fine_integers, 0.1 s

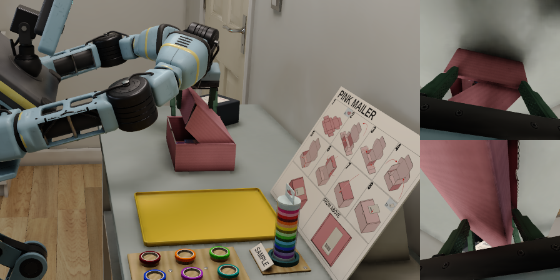R 612 17 140, 2 39 -92, -100 3 -1, 76. L 628 111 84, -1 -42 -91, 100 -3 0, 109. Base. Camera 330 -1576 599, 19 92 -33, 98 -19 5
61244,1650,13972,-19678,20272,3891,7648,62833,11128,8363,20156,19474,-4436,10948,0,0,0

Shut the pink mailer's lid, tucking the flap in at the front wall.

60546,1707,12174,-19724,20346,3907,7348,62843,11095,7678,20209,19572,-4400,10968,-10,2,0
